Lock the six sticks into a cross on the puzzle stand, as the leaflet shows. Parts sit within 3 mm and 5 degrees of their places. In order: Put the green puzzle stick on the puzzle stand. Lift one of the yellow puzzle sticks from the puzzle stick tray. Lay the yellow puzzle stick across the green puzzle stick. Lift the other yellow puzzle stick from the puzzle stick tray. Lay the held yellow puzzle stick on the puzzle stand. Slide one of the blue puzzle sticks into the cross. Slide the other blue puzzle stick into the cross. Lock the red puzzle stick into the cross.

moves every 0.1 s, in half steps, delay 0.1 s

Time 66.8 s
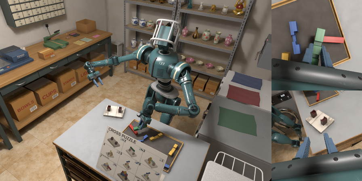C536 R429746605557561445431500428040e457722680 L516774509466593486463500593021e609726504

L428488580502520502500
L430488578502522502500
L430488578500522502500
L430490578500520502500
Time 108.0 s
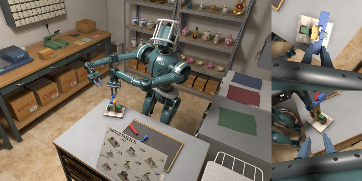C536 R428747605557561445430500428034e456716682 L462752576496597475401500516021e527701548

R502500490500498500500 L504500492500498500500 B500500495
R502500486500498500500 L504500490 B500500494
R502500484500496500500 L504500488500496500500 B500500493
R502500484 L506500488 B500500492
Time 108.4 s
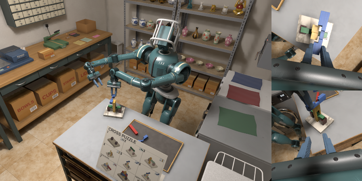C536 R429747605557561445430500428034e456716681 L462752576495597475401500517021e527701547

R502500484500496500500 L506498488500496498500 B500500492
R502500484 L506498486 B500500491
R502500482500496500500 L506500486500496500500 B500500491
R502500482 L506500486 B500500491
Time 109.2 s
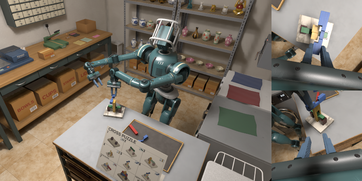C536 R428747605557561445430500428034e457717679 L462752576496597475401500516021e525701544

R502500486500498500500 L504500490500498500500 B500500493
R502500488500498500500 L504500490500498500500 B500500494
R502500490 L504500490 B500500495
R502500490500498502500 L504500492500498500500 B500500496
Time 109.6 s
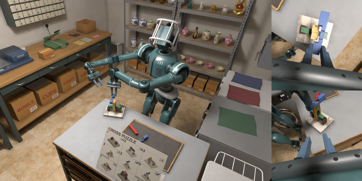C536 R428747605557561445430500428034e458717679 L462752576496597475401500516021e524702543

R500500494 B500500496
R500500496500498500500 L502498498
hold
L500500498
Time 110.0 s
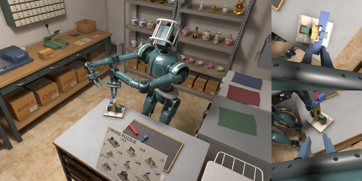C536 R428747605557561445431500428034e458717679 L462752576496597475401500517021e523702543

hold
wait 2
L500500500498500496500
L500500500498500492500
L498502500496500488500
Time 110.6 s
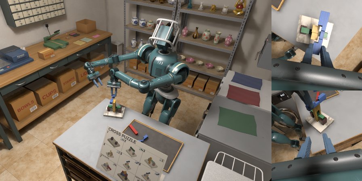C536 R428747605557561445431500428034e458717678 L462752576497597474401501516021e523702543

L498502498496500488500
L500502498496500490500
L500500498498500494500
L500500500
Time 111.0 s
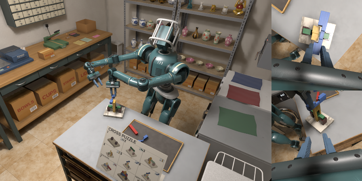C536 R428747605557561445431500428034e458717679 L462752576505596472402510516021e521701548

hold
hold
hold
L500504500
L500510500
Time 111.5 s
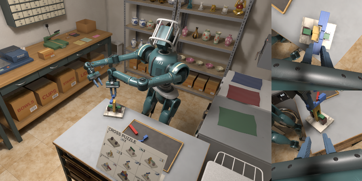C536 R428747605557561445431500428034e458717679 L462752576506596472402511516021e521701548

L500514500
L500516500
L500520500
L500524498
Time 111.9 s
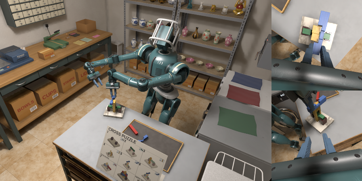C536 R428747605557561445431500428034e458717679 L462755576506596472402511516021e521702549

L500532498
L500538498
L502538500
L502534500
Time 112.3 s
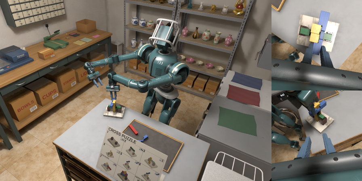C536 R428747605557561445431500428034e458717679 L462762575506596472402511516021e522705549

L502530498
L502524498
L502518498
L502514500
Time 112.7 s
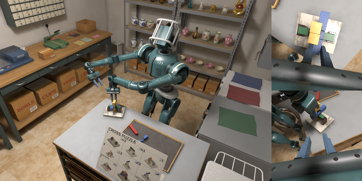C536 R428747605557561445431500428034e458717679 L462768575506596472402511516021e522708549

L500512500
L500512500
L500510500
L500506500
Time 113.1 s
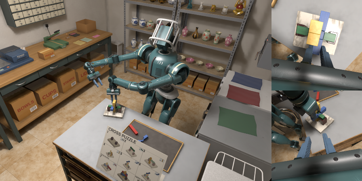C536 R428747605557561445431500428034e458717679 L463771575506596472402511516021e523710550

hold
hold
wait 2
L500502500500500500513
hold
